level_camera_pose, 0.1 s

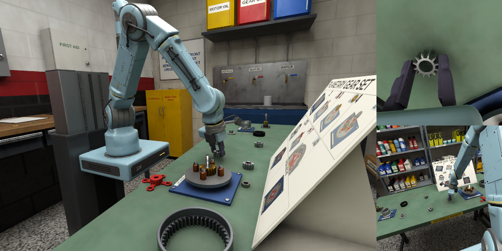R 110 228 639, 23 96 18, 60 0 -80, 33. Camera 256, -1 20 98, 100 3 0
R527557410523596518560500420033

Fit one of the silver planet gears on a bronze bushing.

R527549409523596518560500420000
